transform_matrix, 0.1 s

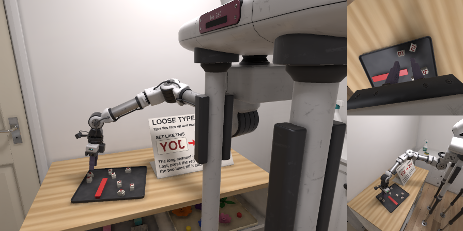R 660 491 882, 6 18 -98, 96 -27 0, 30. Base. Camera -359 401 1358, 93 -29 -25, -30 -95 -3
matrix: 0.264 0.963 0.056 0.660 0.945 -0.270 0.183 0.491 0.192 0.005 -0.981 0.882; gripper: 0.030
base: 0.000 0.000 0.000

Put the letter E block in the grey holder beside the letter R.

matrix: 0.271 0.961 0.060 0.653 0.940 -0.277 0.201 0.510 0.209 0.002 -0.978 0.868
